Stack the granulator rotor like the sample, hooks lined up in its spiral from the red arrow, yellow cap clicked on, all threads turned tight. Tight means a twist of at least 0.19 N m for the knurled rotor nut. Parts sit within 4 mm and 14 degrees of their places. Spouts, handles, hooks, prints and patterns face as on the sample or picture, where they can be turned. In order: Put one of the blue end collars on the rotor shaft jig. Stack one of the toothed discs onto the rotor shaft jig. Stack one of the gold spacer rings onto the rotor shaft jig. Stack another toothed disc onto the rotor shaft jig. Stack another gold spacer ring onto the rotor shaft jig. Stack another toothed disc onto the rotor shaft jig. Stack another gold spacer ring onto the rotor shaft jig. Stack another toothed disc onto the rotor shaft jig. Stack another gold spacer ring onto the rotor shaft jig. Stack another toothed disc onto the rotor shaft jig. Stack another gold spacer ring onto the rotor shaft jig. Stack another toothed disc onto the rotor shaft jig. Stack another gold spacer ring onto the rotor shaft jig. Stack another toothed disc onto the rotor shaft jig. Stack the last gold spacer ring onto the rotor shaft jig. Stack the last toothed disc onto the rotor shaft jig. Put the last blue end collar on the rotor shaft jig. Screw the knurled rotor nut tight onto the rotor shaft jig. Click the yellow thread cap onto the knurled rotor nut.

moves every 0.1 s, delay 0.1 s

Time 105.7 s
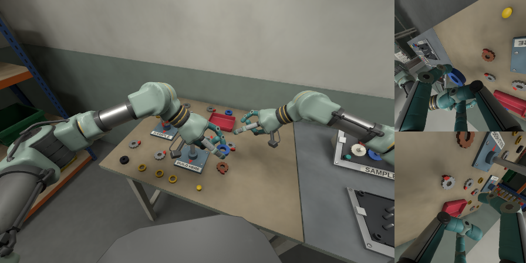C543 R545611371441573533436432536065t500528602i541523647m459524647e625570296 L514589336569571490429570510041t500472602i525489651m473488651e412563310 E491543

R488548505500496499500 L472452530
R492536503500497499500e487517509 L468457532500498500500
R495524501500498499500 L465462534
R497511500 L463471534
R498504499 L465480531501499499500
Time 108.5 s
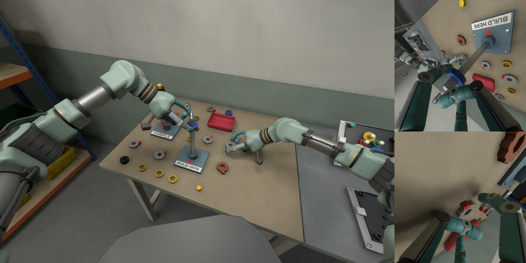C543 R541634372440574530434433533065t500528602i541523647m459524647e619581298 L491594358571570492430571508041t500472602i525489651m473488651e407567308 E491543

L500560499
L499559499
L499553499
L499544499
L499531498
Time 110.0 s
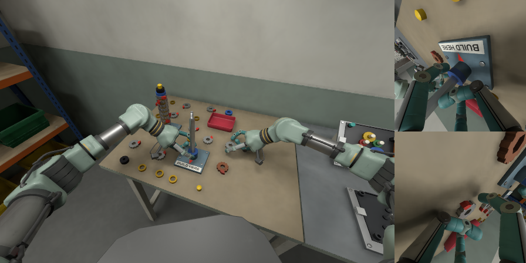C543 R542634372440574530433433533065t500528602i541523647m459524647e619581298 L491625358571570492430571508052t500472602i533484651m465484651e411585303 E491543

Li503496498m498496498
Li502497498
Li500498498m500498498
Li499499498m501499498
Lm502500498
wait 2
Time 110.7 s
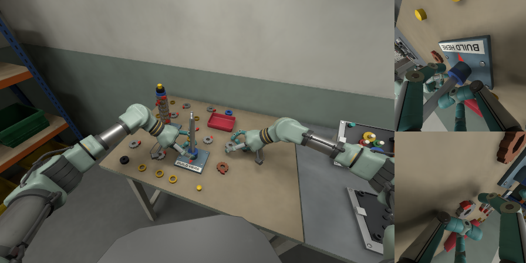C543 R541634372440574530433433533065t500528602i541523647m459524647e619581298 L491625358571570492430571508056t500472602i534480647m465480647e411585303 E491543

hold
Ri490495500m508495500
Ri495497503m505497503
Ri495497502m505497502
Ri494497502m506497502
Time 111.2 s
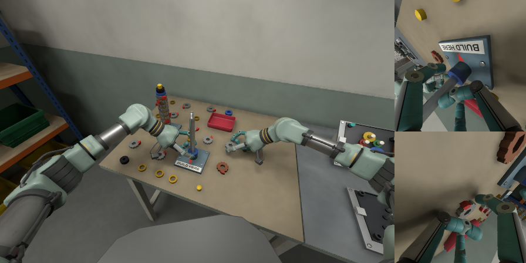C543 R541634372440574529433433533057t500528602i535520649m464521649e619581298 L491625358571570492430571508055t500472602i534480647m466480647e411585303 E491543

Ri492495501m508495501
Ri492495500m508495500
Ri491495499m509495499
Ri490494499m510495499
hold
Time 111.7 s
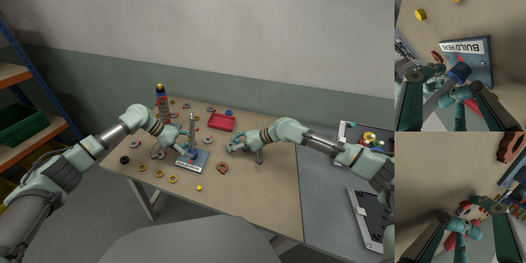C543 R541634372440574530434433533047t500528602i529516650m471516650e619581298 L491625358571570492430571508055t500472603i534480647m466480647e411585303 E491543

hold
Rm509497498
Ri490496497
Rm509498498
L498498499
R500496499 L495494499
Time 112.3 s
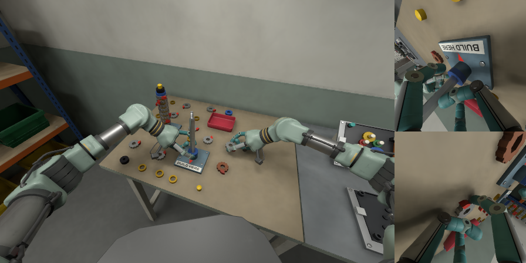C543 R541634372439574530434433533046t500528602i529515650m471515651e619581299 L491625358571570492430571508055t500472603i534480647m466480647e411585303 E491543

R500491498 L489489500
R498483498500502499500 L479479500500498500500
R494475497500505500500 L468471498500496500500
R487463495501509501500 L458463494500491499500
R480453491501512501500 L452461489500487499500
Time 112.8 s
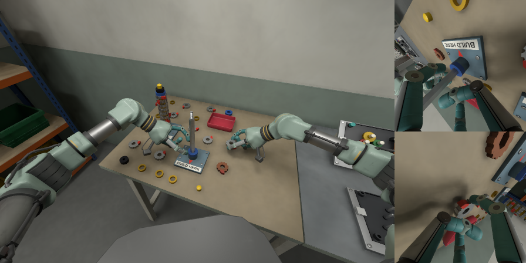C543 R540627371441574532435433536045t500528602i528513650m470515651e620577298 L481616358571570496430571505055t500472602i534480647m466480647e402581300 E491543

R475444489501515501500 L448461486500484500500
R473441487501517501500 L447461484500484500500
R473439487501518501500 L447462483500484500500
R473439486501518502500 L448463483500484500500
R472439486501517502500 L448462482500484500500
